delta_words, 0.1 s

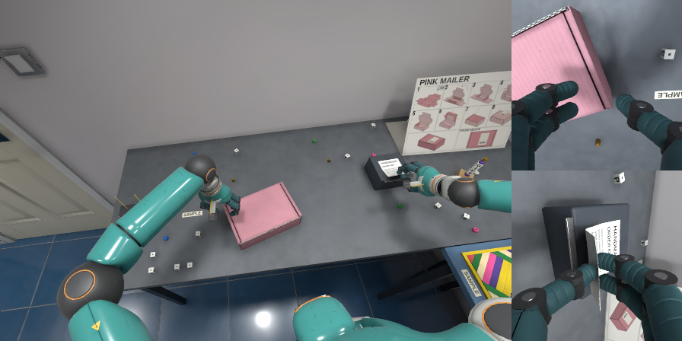R 467 731 465, -10 71 70, -11 -71 70, 0, tips 0 -9 145, 12 6 146, -12 7 146. L -134 706 336, 8 100 2, -100 8 2, 35, tips 0 27 145, 12 -25 147, -12 -26 147. Base. Camera 848, -4 83 56, 100 5 0

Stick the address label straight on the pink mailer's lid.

R left 1 up 23 away 9 tipaway 0 open 1t500501499i500498500m500499500 L right 0 open 1t500500500i500500500m500500500 B500500500
